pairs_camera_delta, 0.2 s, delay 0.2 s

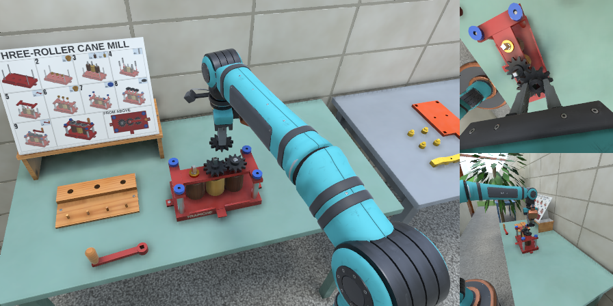R -24 -47 954, -3 69 72, -11 -72 68, 29. Camera 869, 4 -69 -72

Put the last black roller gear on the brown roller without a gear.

position x=-74 y=+52 z=-32 rotation rx=-0.3 ry=+0.7 rz=+1.3 grip=-29
